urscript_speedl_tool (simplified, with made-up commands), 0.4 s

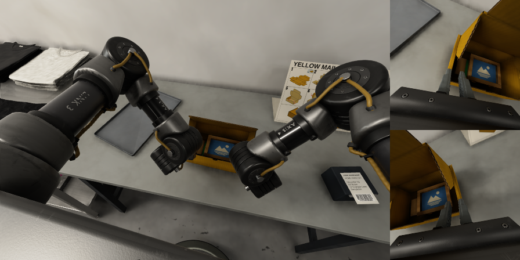R 201 589 329, 15 72 68, 95 9 -30, 18. L -35 590 390, 20 72 67, 98 -9 -20, 19. Base. Head 14 52. Camera 712, 0 78 62, 100 0 0

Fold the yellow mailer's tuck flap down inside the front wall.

right: speedl(in_tool([0.021, 0.135, -0.019, 0.00, -0.03, 0.00]), a=5)
right: rq_move(214)
left: speedl(in_tool([0.009, -0.136, -0.029, -0.07, -0.11, -0.09]), a=5)
left: rq_move(212)
set_base([0.000, 0.000, 0.000])
set_head([0.00, 0.00])
